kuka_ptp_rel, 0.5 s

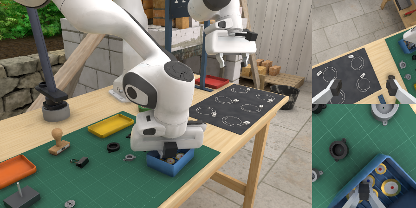R joints 67 49 -26 97 45 52 49, 498 101 20, -24 11 -96, 56 83 -5, 0. L joints -47 -16 35 155 60 31 101, 488 449 222, 39 -22 -89, -32 -94 10, 80. Camera 933 -353 453, -66 63 -40, 69 72 0

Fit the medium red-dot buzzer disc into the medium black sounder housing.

R: PTP_REL {A1 0.82, A2 -1.45, A3 -0.76, A4 1.53, A5 1.11, A6 -1.44, A7 4.35}
